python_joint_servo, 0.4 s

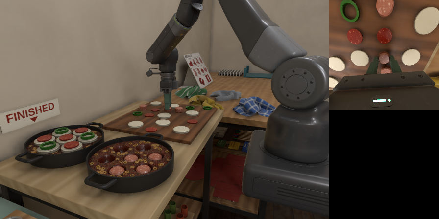R joints 23 52 77 0 51 -36, 545 -279 44, 0 0 -100, 22 -98 0, 34. Torso joints 508. Base. Camera 140 616 320, 41 -87 -29, -91 -42 -1
arm.servo_j([0.406, 0.904, 1.346, 0.002, 0.894, -0.625])
arm.gripper.move(0.034)
torso.move(0.508)
base.move(0.000, 0.000, 0.000)

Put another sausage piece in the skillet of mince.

arm.servo_j([0.396, 0.860, 1.353, 0.002, 0.930, -0.615])
arm.gripper.move(0.033)
